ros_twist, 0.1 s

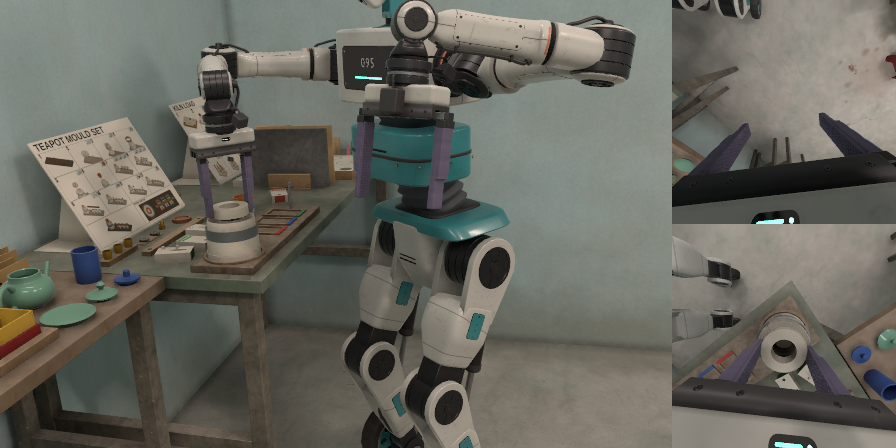R 466 -86 124, 0 0 -100, 100 -6 0, 78. L 405 421 233, 20 6 -98, -26 97 0, 128. Base. Camera 1024 1227 496, -51 -81 -29, -84 55 -6

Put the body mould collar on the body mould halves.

right_twist: {linear: {x: -0.002, y: 0.003, z: -0.023}, angular: {x: 0.00, y: 0.00, z: 0.00}}
right_gripper: {position: 0.068}
left_twist: {linear: {x: 0.000, y: 0.000, z: 0.000}, angular: {x: 0.00, y: 0.00, z: 0.00}}
left_gripper: {position: 0.128}
cmd_vel: {linear: {x: 0.000, y: 0.000}, angular: {z: 0.00}}
